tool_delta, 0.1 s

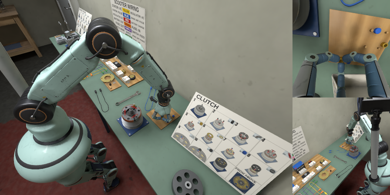R 85 698 475, 0 100 1, 96 0 26, 9, tips 0 -13 132, 10 6 132, -11 6 132. Base. Camera 736, -1 73 68, 100 2 0

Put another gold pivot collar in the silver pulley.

R503490458500500500491t500504497i493496495m508496494 B500500500
